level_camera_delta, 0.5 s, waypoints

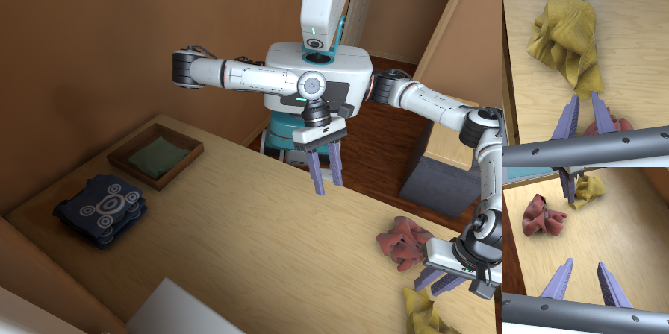R 203 509 438, 25 87 -43, -87 0 -50, 50. L 429 649 233, -1 100 0, -94 -1 35, 26. Base. Camera 690, 0 71 70, 100 0 0

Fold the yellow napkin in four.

R500500500 L500501500500500500497 B500500500
